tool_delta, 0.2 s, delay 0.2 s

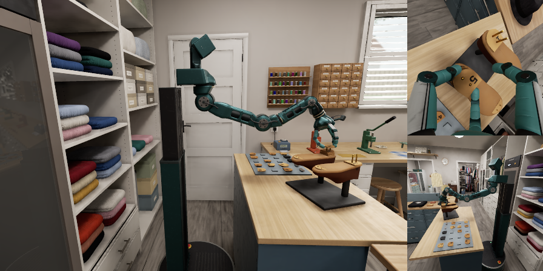R 644 280 1042, 8 85 -52, -87 -19 -46, 62, tips 0 -39 154, 40 23 152, -29 17 152. Base. Camera 1433, 0 21 98, 100 2 0

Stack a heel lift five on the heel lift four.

R498499505500500500485t500509498i500500500m513492495 B500500500
